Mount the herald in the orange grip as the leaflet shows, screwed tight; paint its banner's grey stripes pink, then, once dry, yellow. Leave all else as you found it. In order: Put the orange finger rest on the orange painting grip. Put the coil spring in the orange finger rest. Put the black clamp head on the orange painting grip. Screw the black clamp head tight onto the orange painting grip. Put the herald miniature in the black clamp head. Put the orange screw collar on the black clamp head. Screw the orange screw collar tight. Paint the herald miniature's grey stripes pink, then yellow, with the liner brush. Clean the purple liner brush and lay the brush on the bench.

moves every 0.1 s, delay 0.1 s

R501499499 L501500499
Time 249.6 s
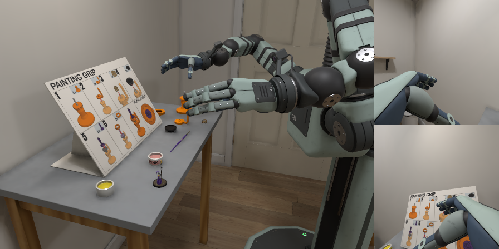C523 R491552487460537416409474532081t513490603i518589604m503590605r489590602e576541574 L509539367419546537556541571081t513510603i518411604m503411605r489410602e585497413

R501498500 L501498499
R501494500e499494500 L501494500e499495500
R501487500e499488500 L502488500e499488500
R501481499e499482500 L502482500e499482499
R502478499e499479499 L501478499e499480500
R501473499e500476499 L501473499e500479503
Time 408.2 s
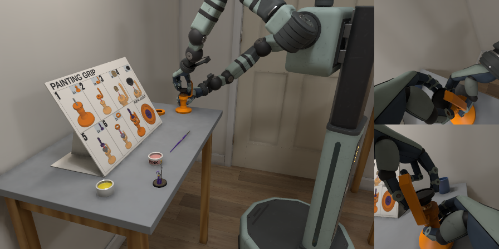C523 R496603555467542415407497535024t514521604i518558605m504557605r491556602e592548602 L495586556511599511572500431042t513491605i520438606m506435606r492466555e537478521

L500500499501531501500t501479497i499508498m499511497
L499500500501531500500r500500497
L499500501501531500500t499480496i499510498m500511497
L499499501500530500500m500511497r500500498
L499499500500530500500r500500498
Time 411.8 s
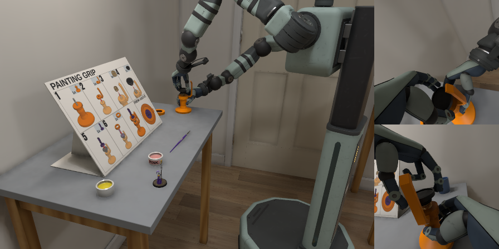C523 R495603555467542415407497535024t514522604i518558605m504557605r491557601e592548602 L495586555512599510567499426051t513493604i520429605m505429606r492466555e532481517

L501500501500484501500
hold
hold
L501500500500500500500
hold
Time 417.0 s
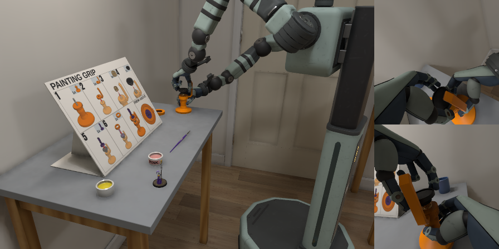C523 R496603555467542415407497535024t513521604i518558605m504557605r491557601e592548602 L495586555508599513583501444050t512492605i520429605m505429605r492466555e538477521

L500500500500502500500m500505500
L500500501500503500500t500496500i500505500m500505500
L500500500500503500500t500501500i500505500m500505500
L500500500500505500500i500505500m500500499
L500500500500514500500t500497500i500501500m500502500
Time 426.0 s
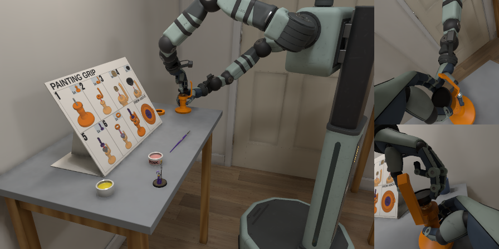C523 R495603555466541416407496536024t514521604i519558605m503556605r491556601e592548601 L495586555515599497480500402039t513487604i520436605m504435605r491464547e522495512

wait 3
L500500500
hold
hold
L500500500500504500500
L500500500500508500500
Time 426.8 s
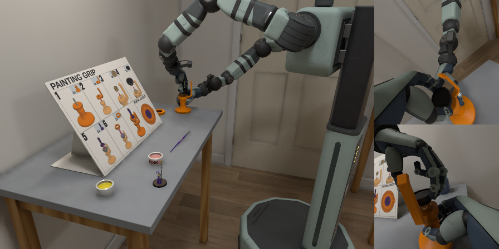C523 R495603555466541416407496536024t514521604i519558605m503557605r491556601e592548601 L495586555515599497479500402039t513487604i520436605m504435606r491464547e521495512

Rt496522493m501495499 L501500500500510500500
L501500500500510500500
L501500500500507500500
hold
hold
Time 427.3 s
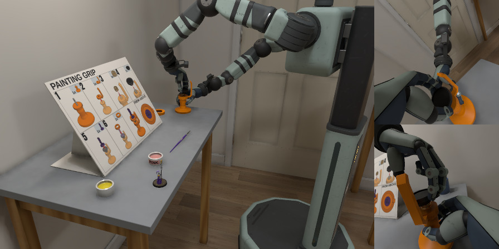C523 R495603556466541416407496536024t514521604i519558605m504556605r491555601e592548601 L495586555514599495466500406039t514487604i520436605m504436606r491464547e520498512

R503507499t496521493i499488496m500496499r498500501 L501500500500498500500t497482497i499508499m501510498
R503506499t496519494i499489497m500497499 L500500500500495500500t499494499i500503499m500503499
Rt496517495i499490497r498501501 L500500500500494500500t500501500i500499500m500499500
R503505499t496516496i499490498 L501499500500495500500
Rt496515496i499491498 L501492500500495500500t500501500i500499500m500499500
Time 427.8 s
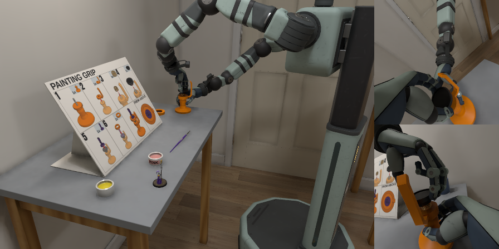C523 R495603555466541416407496536025t514521604i518558605m504557605r490555601e592548602 L495586555515599496473500404042t514489604i520435605m504434606r491464547e521497512

Rm500497500 L501484500500494500500i500499500m500499500
Rt496514497 L501476500500492500500t500503500i500497500m500497500
L501473500500490500500t500505500i500494500m500494500r500501502
L501475501500491500500i500494500m501494500r501502505
Ri500492498 L501481501499493500500t499503500r501502506
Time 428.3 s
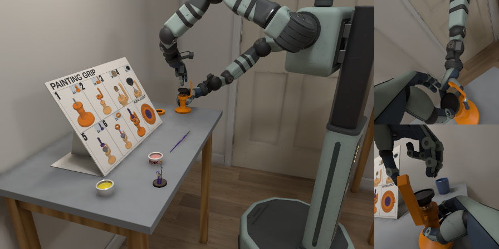C523 R495602555466541416407496536025t513520605i518558605m504557606r490556601e592548602 L495577555515599498486500401050t513492604i520431605m504430606r491465548e524488511

Rt497513496m500497499 L500489500r500501505
Lr500500504
Rt498513496
L501500500
L501500498500499500500t500497500i500502500m500502499r500500501
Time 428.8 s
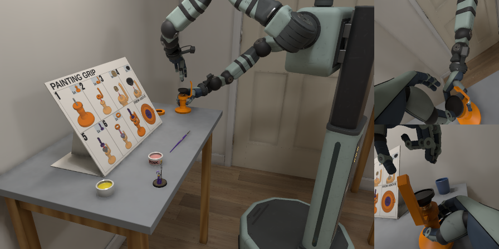C523 R495602555466541416407496536025t512520605i518558605m504557605r490556601e592548602 L495573555515599498491500400054t513494604i520428605m505427606r492466555e527483510

L499500488500495499500t500494500i500506500m500505499
L496500476500491499500t500490500i500509500m500509500
L493501463500486499500t500489500i500511500m500511500
L491501452499482498500t500496500i500505500m500505500
L490501444498479497500t500497500i500504500m500504500
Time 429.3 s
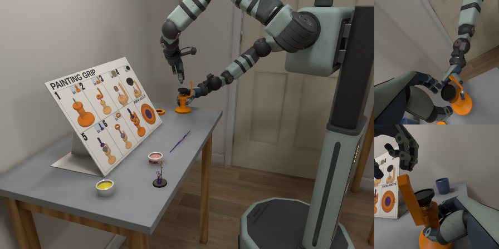C523 R495602555466541415407496536025t512520604i518558605m504557605r490556601e592548602 L493573544517599501507500400035t513485604i520438605m505437605r492466555e527480506

L489501439498478497500t500497500m500503500
L489501437499477498500t500493499i499504499m500504499r500500499
Rt499513497 L490501437499478499500t499500500i500501500m500501500r500500501
L492501436498478498500t500499500m500501500r500500501
L493502437498479498500t501490498i499504500m500505499r500500499
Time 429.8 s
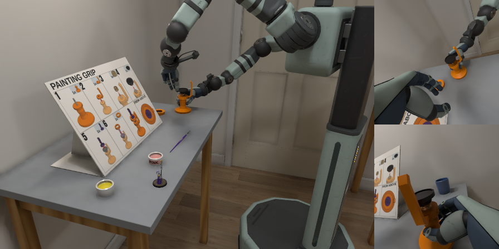C523 R495602555466541416407496536025t512520604i518558605m504557605r490556601e592548602 L487574512520598507545497411027t513481604i520441605m505441605r492466555e526475489

L495502437498479499500t500500501i500499500m500500501r500500499
L496502436498479499500t500501500i500499500m500499500
L498502436498479500500m500497501r500500501
L498503436499480500500e501505471
L498503437499482501500t500501500
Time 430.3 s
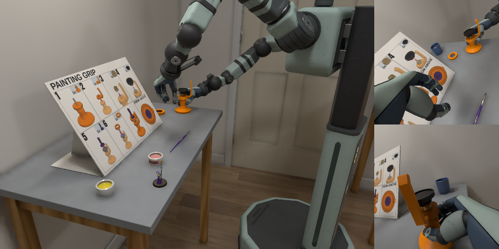C523 R495602555466541416407496536025t512520605i518558605m504557605r490556601e592548602 L485575478518598512575494434027t513480604i520441605m505441605r492466555e527474472

L498503436499483501500
L499503436499483501500
Rt500513497 L499504436499483501500
L499504437499484502500
L499505437499485502500e504519470
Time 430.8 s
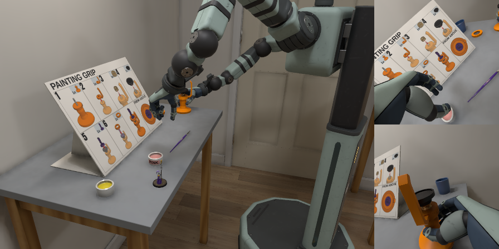C523 R495602555466541416407496536025t513520605i518558605m504557605r490556601e592548602 L484577445512598516592495460028t512481604i520440605m505440605r492466556e529479455

L500505436499486503500e503524471
L500507439500487503500e502528472
L501512450500489503500e501530475
L501518464500492502500
L501521482
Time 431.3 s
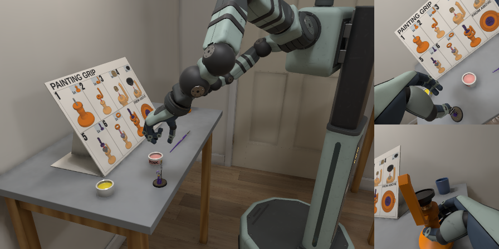C523 R495602555466541416407496536025t513520605i518558605m504557605r490556601e592548602 L483582415504598518598499482028t512481604i520440605m505440605r492466556e531491440

L501519496499498501500
L501512502
hold
L501500501
hold
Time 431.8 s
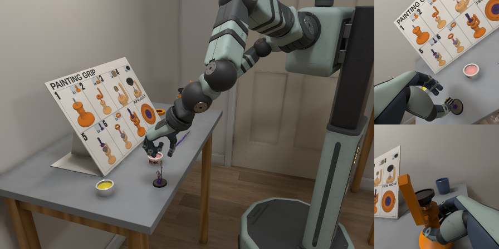C523 R495602555466541415407496536025t513520605i518558605m504557605r490556601e592548602 L483589412503598517599500485028t512481604i520440605m505440605r492466556e532498436

hold
hold
Rt501513497 L501499501
L501498501
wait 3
L498505500500498500500
L495510499500496500500
L496514499
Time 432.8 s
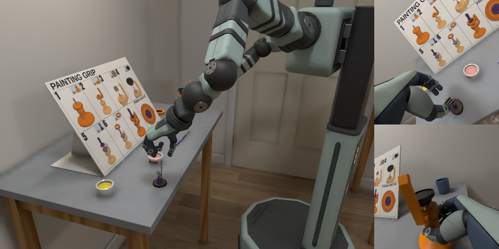C523 R495602555466541415407496536025t513520605i518558605m504557605r490556601e592548602 L483589412503598517599500486028t512481604i520440605m505440605r492466556e531498436

L498513500500498501500
L501513502
L501512503500499500500
L501507502
hold
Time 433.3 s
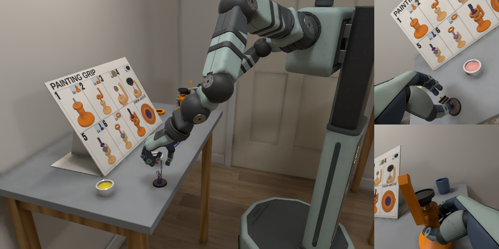C523 R495602555466541416407496536025t513520605i518558605m504557605r490556601e592548602 L482596413502598518599500490028t512481604i520440605m505440605r492466556e531502435

hold
Lt500499500i500501500m500502500
Lt500495500i500504500m500505500
Lm500505500
Li500504500m500505500
Lt500496500i500504500m500505500
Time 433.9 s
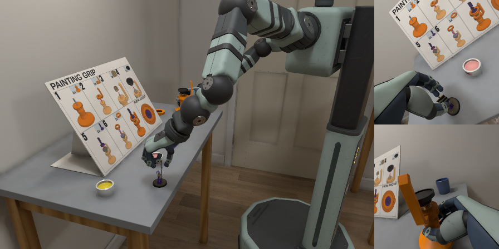C523 R495602555466541415407496536025t513520605i518558605m504557605r490556601e592548602 L482597413502598518599500490020t513477604i520444605m505445605r492466556e531502434

Li500504500m500505500
Lt500497500i500504500m500505500
Lt500496500i500504500m500506500
Lt500496500i500504500m500506500
Lt500496500i500504500m500506499
